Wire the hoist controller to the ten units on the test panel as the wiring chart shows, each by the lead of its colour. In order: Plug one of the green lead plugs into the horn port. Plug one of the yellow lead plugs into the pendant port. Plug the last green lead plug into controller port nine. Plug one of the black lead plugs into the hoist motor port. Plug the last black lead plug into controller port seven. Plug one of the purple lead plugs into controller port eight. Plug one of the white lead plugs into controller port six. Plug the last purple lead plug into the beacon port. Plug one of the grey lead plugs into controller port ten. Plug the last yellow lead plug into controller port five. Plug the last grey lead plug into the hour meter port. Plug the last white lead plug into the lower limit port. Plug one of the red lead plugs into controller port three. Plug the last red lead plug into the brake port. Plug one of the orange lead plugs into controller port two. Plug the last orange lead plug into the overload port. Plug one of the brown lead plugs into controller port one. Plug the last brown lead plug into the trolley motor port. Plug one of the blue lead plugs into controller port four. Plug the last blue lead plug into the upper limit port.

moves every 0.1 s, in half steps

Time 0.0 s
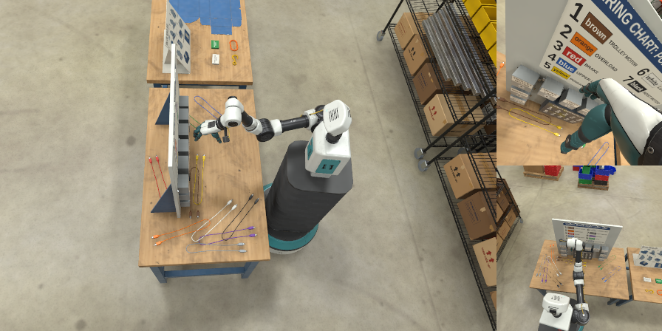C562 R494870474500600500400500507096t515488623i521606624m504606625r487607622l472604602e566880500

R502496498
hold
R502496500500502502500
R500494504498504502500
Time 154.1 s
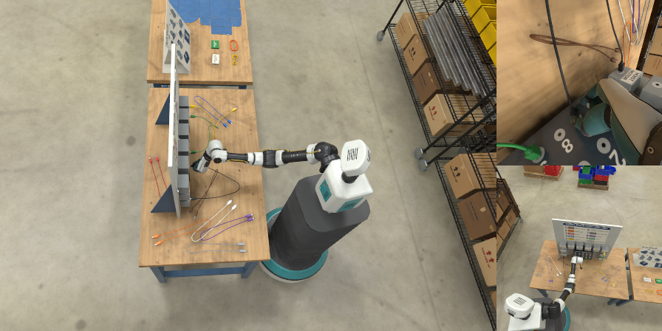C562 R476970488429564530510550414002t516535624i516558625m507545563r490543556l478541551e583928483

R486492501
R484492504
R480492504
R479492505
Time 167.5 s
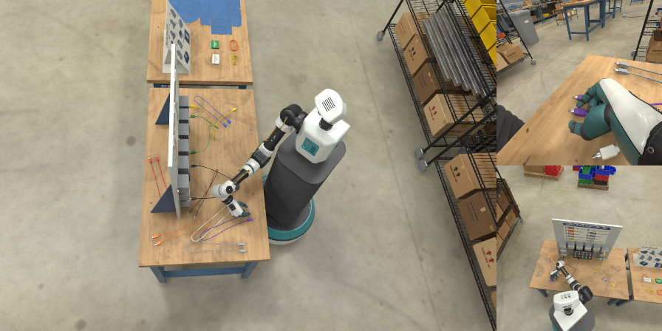C562 R555983427566572520529500404017t515525624i515568626m506544574r490540566l479539560e572945494

R502502479500488500500
R502506484500490500500
R501510492
R503512499
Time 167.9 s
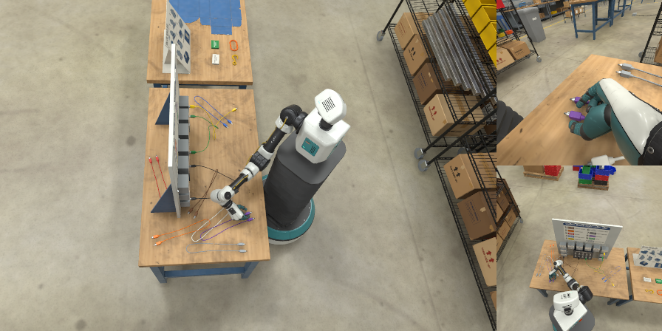C562 R555985423565572525536500407017t515525624i515568626m506544574r490540566l479539560e570942488

R502512501
R502510501
hold
R503500499
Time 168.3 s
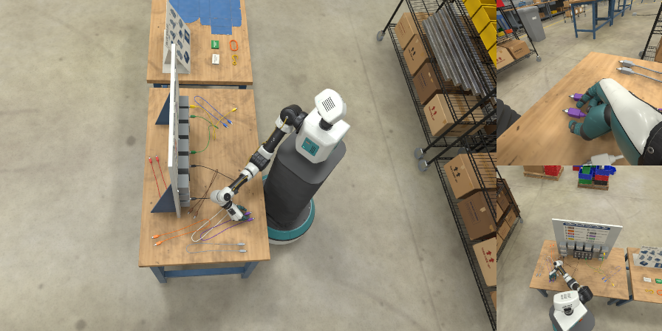C562 R555988423565572525536500407017t515525624i515568626m506544574r490540566l479539560e570941487

hold
hold
hold
Rt500505500i500494500
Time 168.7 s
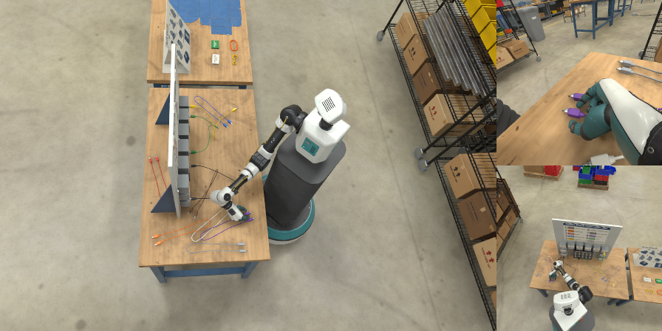C562 R555988423565572525536500407016t515525624i515568626m506544574r490540566l479539560e570941487

hold
Ri501493499
Rt500504500i501493500
hold
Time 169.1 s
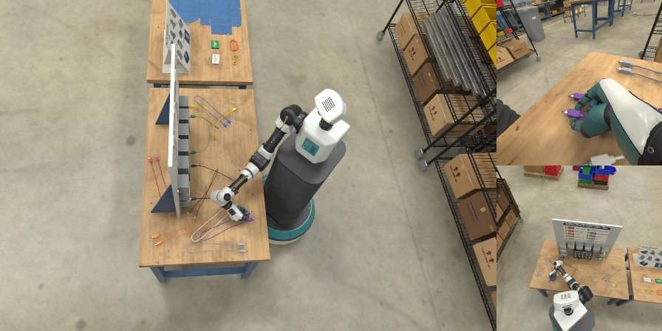C562 R555988423565572525536500407006t515531624i516560626m506544574r490540566l479539560e570941487

Rt500504500i500495500
Rt500501500
Rt500507498i501492497m500500498r500500499l500501499
Rt501512496i502487495m500500497r500500497l500500497
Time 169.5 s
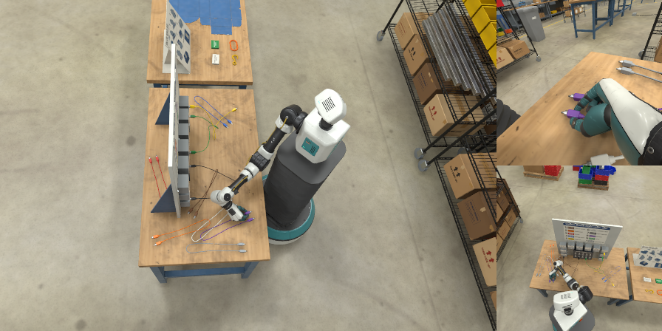C562 R555988423565572525536500407004t515531624i516557626m506544573r490540566l479539559e570941487

Rt501514495i502486494m500500497l501500497
Rt502515496i503486495m500500497r500500497l501500497
Rm500500497r500500497l501501497
Rm500500497r500500497
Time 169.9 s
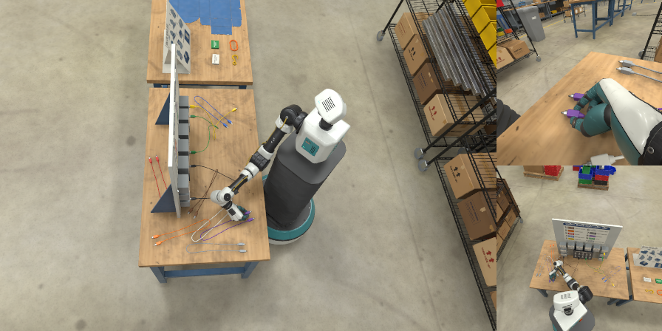C562 R555988423565572525536500407003t515533624i517557626m506544569r490540561l479540555e570941487

Rm500500497r500500497l500500498
Ri501485494m500500497r500500497l500500498
R502492501
R502468501m500500497r500501498l500501498
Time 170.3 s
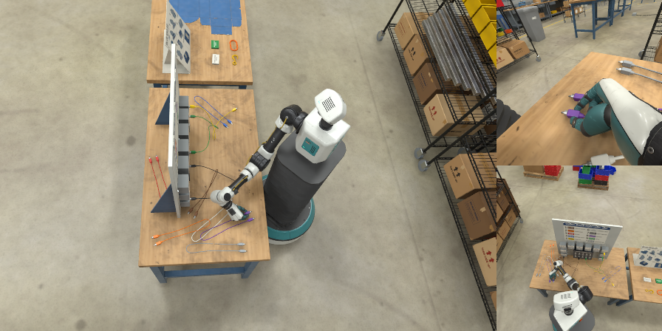C562 R555987423565572525535500407003t515532624i516557626m507544566r491540558l479540553e570941487

R500442500502502501500
R488424502507512503500
R476422508515526506500t502514495m500501498r499501499l500501499
R463422511520536510500
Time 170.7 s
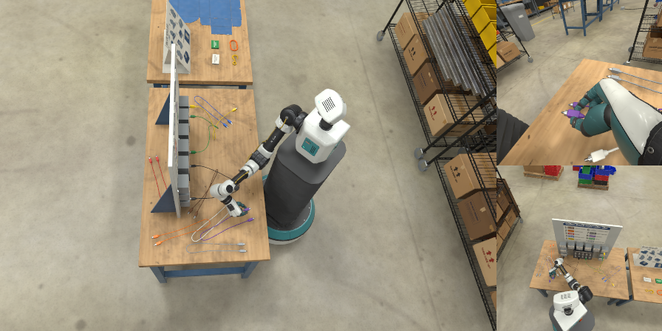C562 R551972424565573522523508403004t515532624i516557625m507545563r490541557l479541551e570943491

R458422514522544511500
R459426516520548510500r500501499
R462432520519548512500
R463438522517548511500
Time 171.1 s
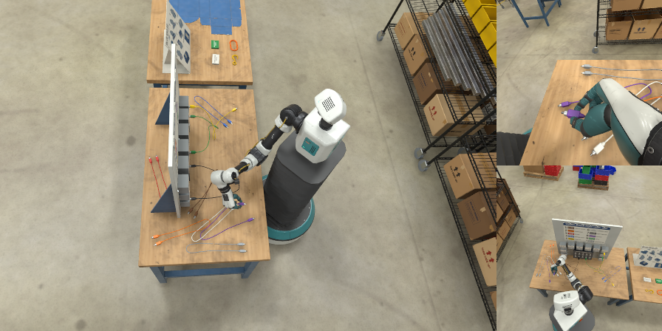C562 R542958427564576510488522403004t515532624i516557625m507545563r490542556l478542551e567944497

R465442523517548511500
R467450528515548510500
R467454530513550510500
R467464534512550509500
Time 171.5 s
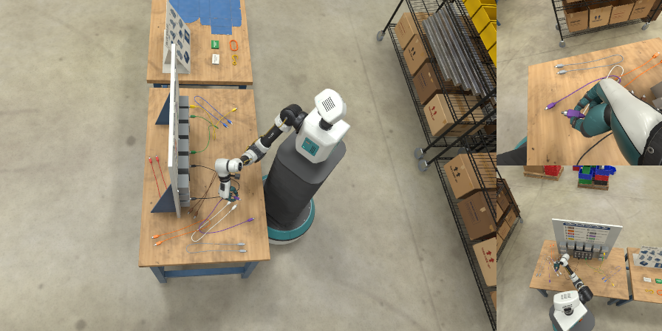C562 R535949432560580497457529415004t515532624i516557625m507545563r490542556l478542551e565945503

R468468537511550511500
R469474540511550511500
R471478540509552510500
R471484542507552509500
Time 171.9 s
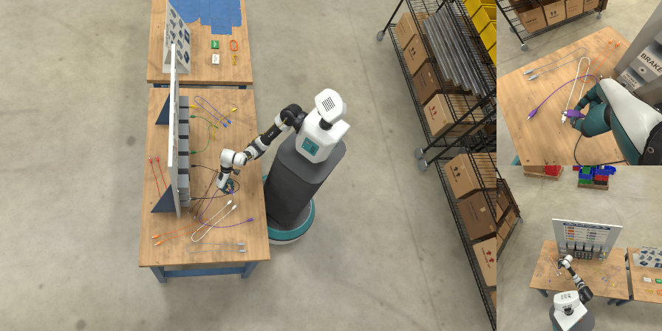C562 R528944440550585482427530439004t515532624i516557625m507545563r490542556l478542551e565946508

R472486545507552509500
R471488547507552509500
R473490547505550509500
R474494550503550508500
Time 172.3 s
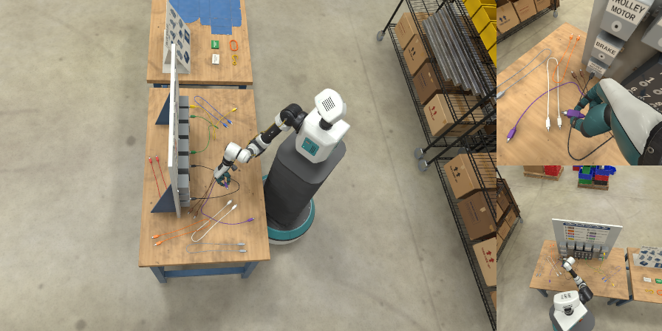C562 R520942450534588468407527476004t515532624i516557625m507545563r490542556l478542551e567948514

R474496550503552508500
R473498552503552510500
R476500551503550510500
R475502553502552512500
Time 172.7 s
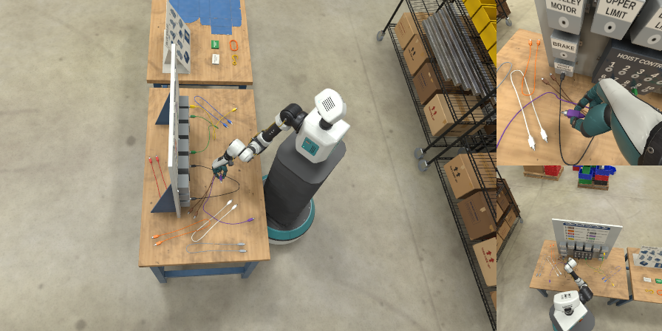C562 R513942461514590460403520513004t515532624i516557625m507545563r490542556l478542551e570950519

R477504553500552511500
R477508553499552513500
R477510553499552513500
R479514552497552512500
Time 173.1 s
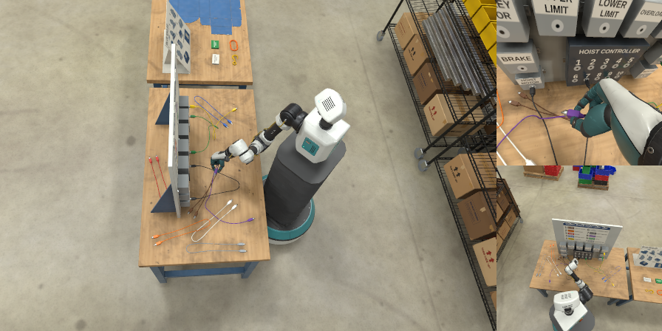C562 R506945472490590458413513548004t515532624i516557625m507545563r490542556l478542551e574952523

R481518553497552512500
R483522554499550514500
R486526552499552514500
R488532551498552516500
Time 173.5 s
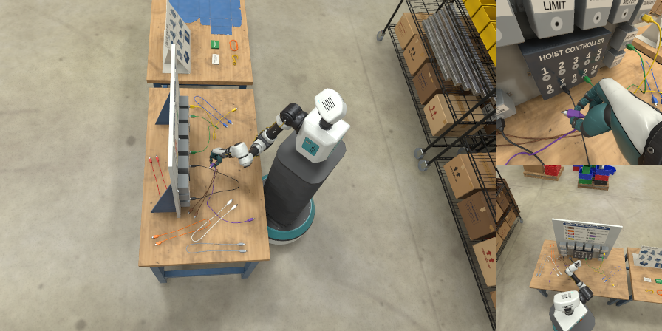C562 R502950484466587464436507577004t515532624i516557625m507545563r490542556l478542551e579953528

R490536552498550516500
R493542551499550519500
R495544550498550521500
R501548546498548521500
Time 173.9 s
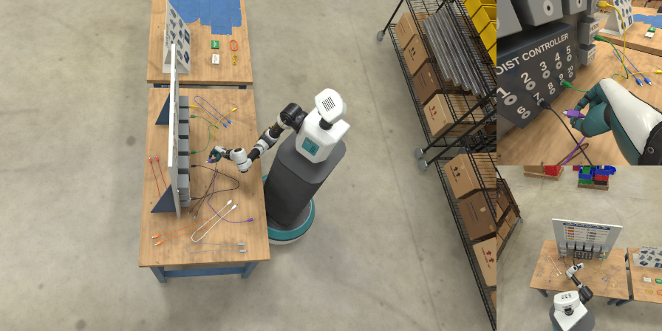C562 R499959496444580479467501594004t515532624i516557625m507545563r490542556l478542551e585955531

R502548544498546521500
R487544533499538519500
R468538522499530514500
R450526508499516508500
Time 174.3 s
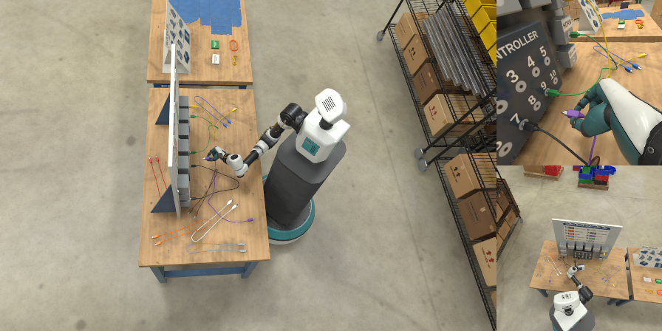C562 R494968503431573494492500600004t515532624i516557625m507545563r490542556l478542551e587955532

R438516499
R438506495
R446502496500500500500
R469498496
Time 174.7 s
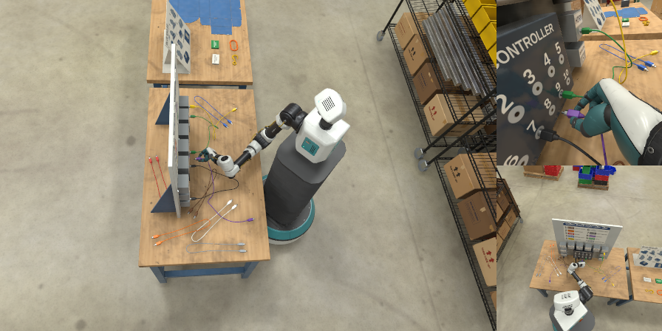C562 R483970502431572495492500600004t515532624i516557625m507545563r490542556l478542551e577952530

R490496498
hold
hold
hold
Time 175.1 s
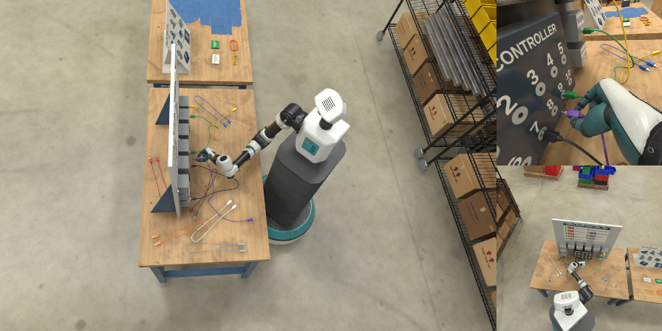C562 R481970502431572495492500600004t515532624i516557625m507545563r490542556l478542551e576952529

R497496497500504500500
R491496494500506500500
R488498493500508500500
R489498496500508500500
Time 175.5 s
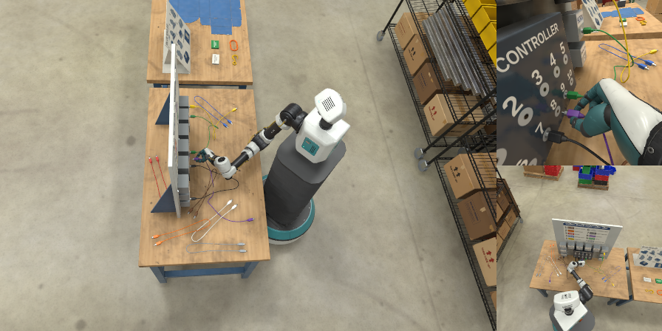C562 R480970501431572497496500600004t515532624i516557625m507545563r490542556l478542551e574952526

R492496499
R494496500
R494498500
R494496498
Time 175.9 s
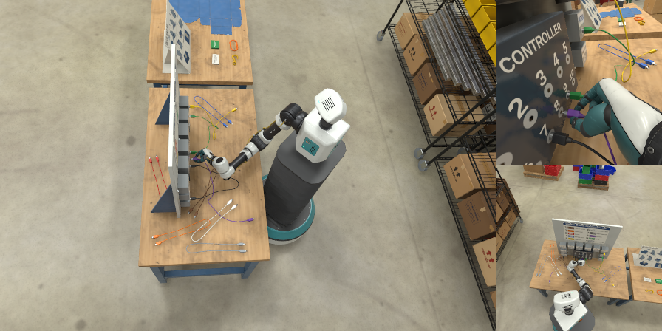C562 R477970501431572499498500600004t515532624i516557625m507545563r490542556l478542551e572951525

R494496498
R494496498
R494496498
hold
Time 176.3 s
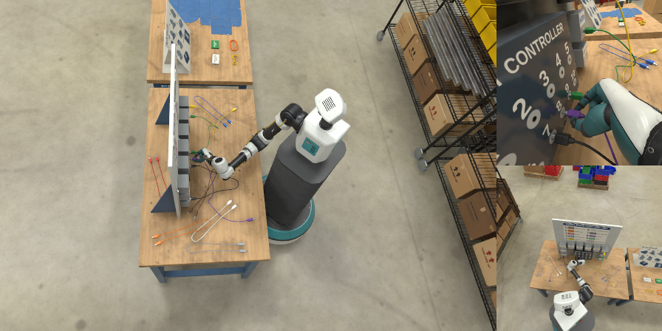C562 R477970501431573499498500600004t515532624i516557625m507545563r490542556l478542551e571951524

hold
R499498497t503518494i503483493
R497498497t505529488i506472487m500499501r500500501l500500501
R493498495t506534484i507467482r500501500
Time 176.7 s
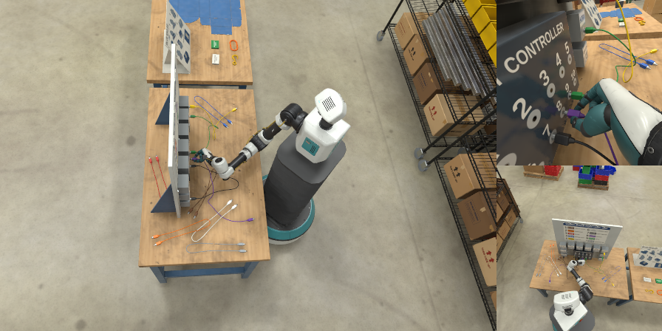C562 R476970501431573499498500600003t515533624i516557625m507545563r490542556l478542551e571951524

R490498494t506534483i507466481
R486498492t506534484m500500499l500500499
R484498492
R482498491
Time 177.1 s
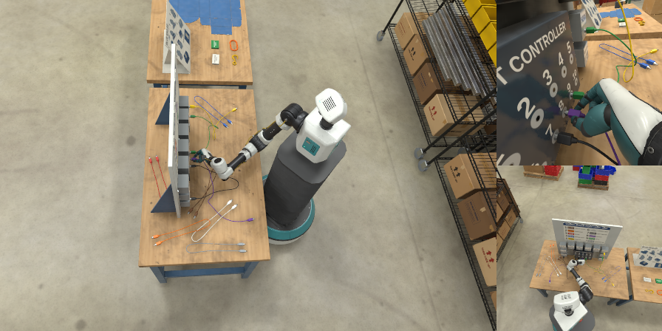C562 R475970501431573499499500600002t514534623i516557626m507545563r490543556l478542551e570950523

R481498488
R479498487
R483498489t505533484i508464480
R483498489
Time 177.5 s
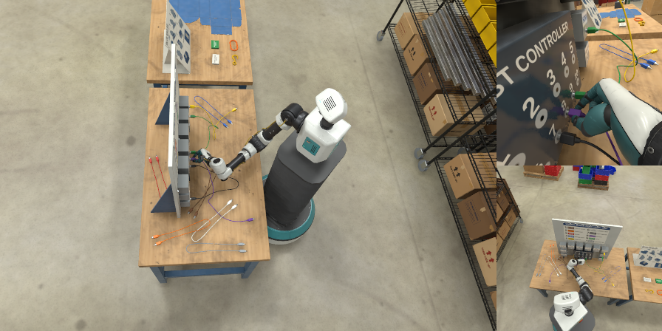C562 R474970500431573500499500600001t514535623i516558626m507545563r490543556l478542551e569950522

hold
R490498492
R499498497
R504498500
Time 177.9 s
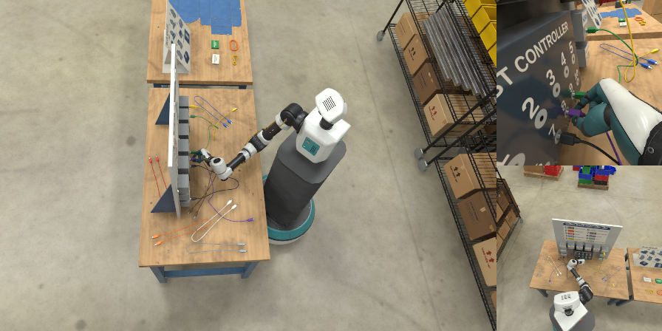C562 R474970500431573499499500600001t514536623i516559626m507545563r490543556l478542551e569950522

R509498499
R509498499
hold
hold
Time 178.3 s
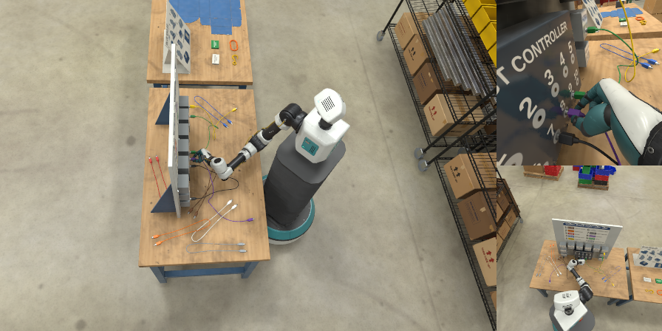C562 R475971500431572499498500600002t515535623i516558626m507545563r490543556l478542551e570950524

Rt501517494i503480492
Rt499500500i500500501
Rt500498500i500502500
Rt500496499i500504499
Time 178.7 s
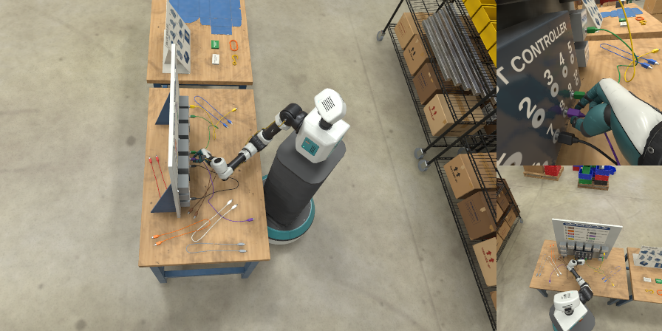C562 R475970500431572499498500600005t515533624i515560627m507545563r490543556l478542551e570950523

Rt500490500i499510498m500500502r500499502l500499501
Ri499510498m500499507r500500504l501498505
Rt500496501i500506500m500499505r500499504l501499504
Ri500500501m500498505r500499503l501498504
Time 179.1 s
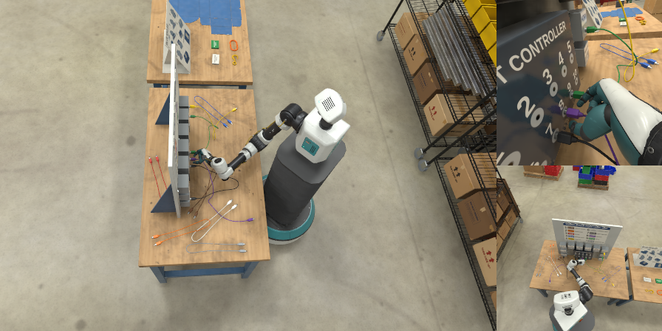C562 R475971500431572499498500600018t515525624i515570625m507543568r490542560l478540555e571950524

Rm500500506r500497504l500499504
Ri500498500r500498505
Rl500501503
Rl501500502
Rr500500501
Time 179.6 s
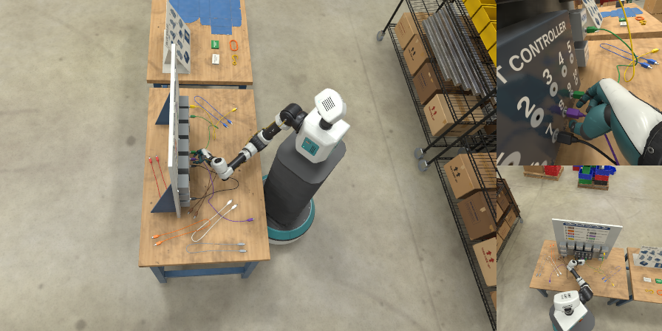C562 R475971500431572499498500600016t515525624i515568626m507543574r490540565l478539559e571950524

R513488501
R533474502
R552468503
R561470505
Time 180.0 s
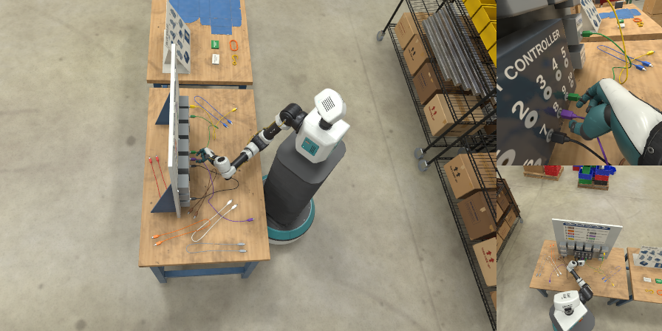C562 R481967501431572498498500600016t515525624i515568626m507543574r490540566l479539560e574952525

R563472503
R565474504
R554478493506496490500
R530484473516488476500
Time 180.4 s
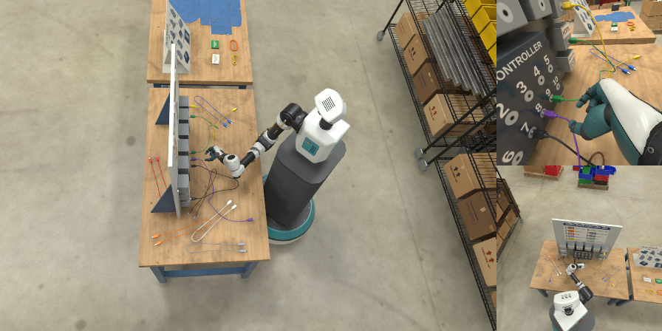C562 R494962501433574499497499600016t515525624i515568626m507543574r490540566l479539560e582954526

R509490454523480468500
R505494444527476465500
R508496441527476465500
R511494440526474467500
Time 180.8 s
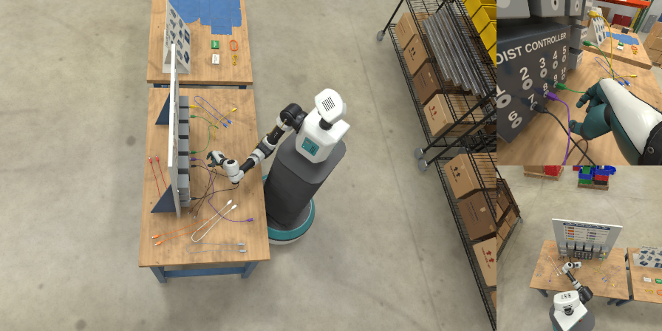C562 R496962492450587503482486597016t515525624i515568626m507543574r490540566l479539560e580953513

R514496443523476468500
R514496448522478472500
R513496456518480477500
R511496461514482480500
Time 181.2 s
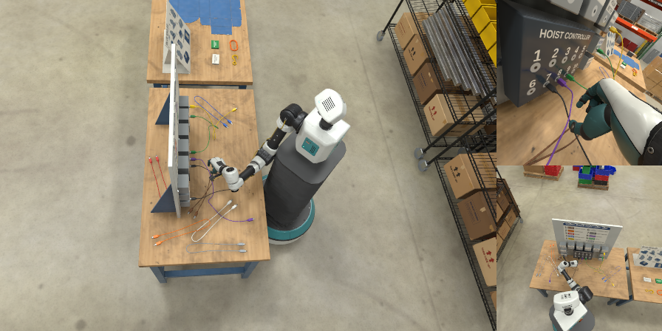C562 R499962480471595512460476588016t515525624i515568626m507543574r490540566l479539560e580951501

R508496473510488487500
R507496488505494493500
hold
hold
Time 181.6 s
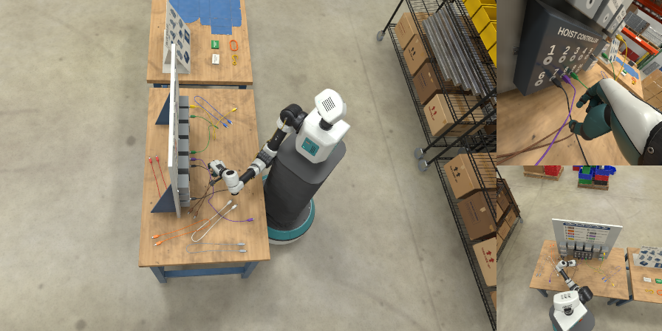C562 R501962477476596516453475584016t515525624i515568626m507543574r490540566l479539560e580950497

R502496501
B501502499
B502508496
B505516491
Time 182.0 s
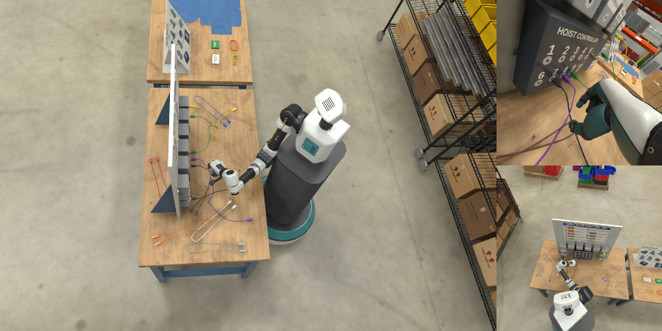C562 R501962477476596515453475585016t515525624i515568626m507543574r490540566l479539560e581950496

B508525487
B511534482
B514542478
B517547475
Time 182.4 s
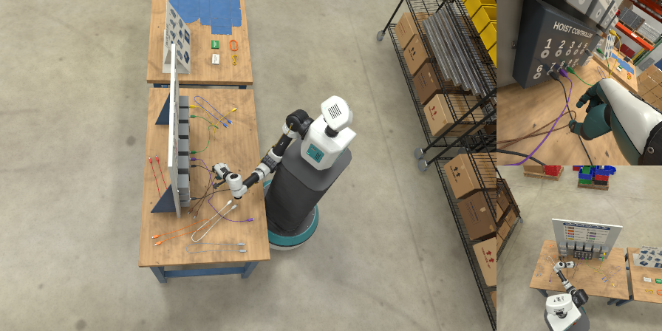C562 R507961472477596516457475587016t515525624i515568626m507543574r490540566l479539560e589950487

B519554471
B520559468
B521562467
B523564466
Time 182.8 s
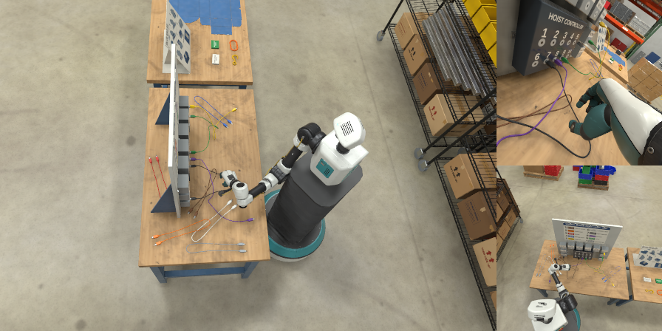C562 R519961461478596519466475591016t515525624i515568626m507543574r490540566l479539560e601950469

B524566464
B524567464
B523566464
B523565465
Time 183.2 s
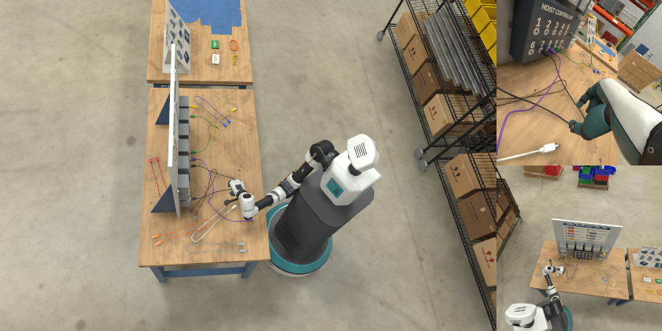C562 R529962449480596520474475593016t515525624i515568626m507543574r490540566l479539560e613950448

B522562467
B520558469
B517552472
B516546475
